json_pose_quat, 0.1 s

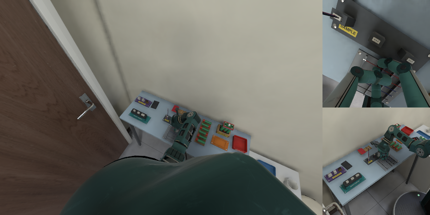R 340 -340 20, 9 5 -99, -89 -44 -10, 14, tips 0 22 123, 10 6 152, -10 6 153. Base. Head -35 55. Camera 88 -41 824, 47 -33 -82, -57 -82 0
{"arm": {"position": [0.340, -0.340, 0.020], "rotation": [0.045, -0.849, 0.526, -0.028], "gripper": 0.014, "thumb": [0.000, 0.022, 0.123], "index": [0.010, 0.006, 0.152], "middle": [-0.010, 0.006, 0.153]}, "base": [0.000, 0.000, 0.000], "head": [-0.610, 0.960]}

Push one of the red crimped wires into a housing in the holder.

{"arm": {"position": [0.341, -0.340, 0.017], "gripper": 0.017, "thumb": [0.000, 0.022, 0.122], "index": [0.012, 0.007, 0.153], "middle": [-0.013, 0.008, 0.153]}}
